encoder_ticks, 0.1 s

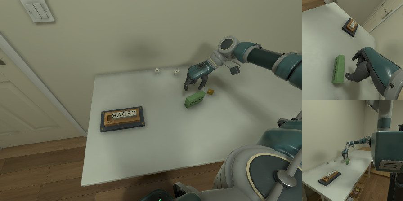R joints 79 90 -92 87 127 -68 -81, 420 -444 89, -1 0 -100, 40 92 -1, 33, tips 15 14 125, 15 80 126, 6 43 74, -10 40 66, -21 39 59. Torso joints 662. Base. Head -29 52. Camera 118 -43 576, 54 -30 -79, -49 -87 0
2946,3070,1005,3040,3499,1280,1131,33,15,14,125,15,80,126,6,43,74,-10,40,66,-21,39,59,662,0,0,2048,1715,2636

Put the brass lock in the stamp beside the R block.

2925,3120,1009,2987,3519,1331,1171,33,15,14,125,15,80,126,6,43,74,-10,40,65,-21,39,60,662,0,0,2048,1716,2636
